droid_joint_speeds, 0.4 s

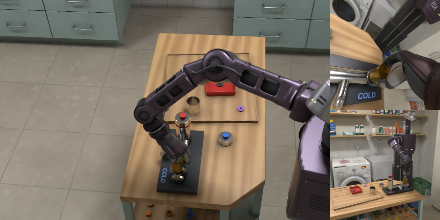R joints 97 20 -141 64 149 -81 -146, 471 -151 108, 0 0 -100, -96 28 0, 35, tips 13 13 104, 21 60 105, 5 61 105, -9 36 47, -18 35 43. Torso joints 760. Base. Camera 118 745 1319, 27 -64 -72, -94 -34 -6

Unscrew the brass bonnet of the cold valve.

[0.00, 0.00, 0.00, 0.00, 0.00, 0.00, 0.00, 0.37, 0.001, -0.068, 0.009, 0.002, 0.047, 0.004, 0.000, 0.049, 0.008, 0.001, -0.001, 0.006, -0.001, 0.001, 0.004, 0.001, 0.000, 0.000, 0.000]
